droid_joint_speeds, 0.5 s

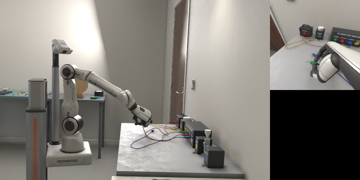R joints 23 -11 128 38 45 -44, 545 -27 49, 9 48 -87, 97 -24 -3, 0, tips 24 51 154, 26 80 157, 9 64 89, -15 61 80, -31 60 72. Torso joints 299. Base. Camera 13 -1872 507, 24 96 -11, 97 -24 3

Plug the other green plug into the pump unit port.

[-0.31, -0.03, 0.01, -0.70, -0.58, 1.59, 1.00, 0.000, 0.000, 0.000, 0.000, 0.000, 0.000, 0.000, 0.000, 0.000, 0.000, 0.000, 0.000, 0.000, 0.000, 0.000, 0.000, 0.000, 0.000, 0.000]
